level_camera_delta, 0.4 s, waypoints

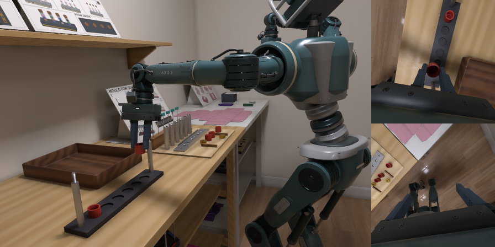R 439 34 1448, 0 100 0, 80 0 60, 110. L -148 237 772, -10 97 -24, -92 1 40, 30. Base. Camera 377, -1 23 97, 100 5 0

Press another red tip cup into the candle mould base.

R500500500 L429556396500500501489 B500500500
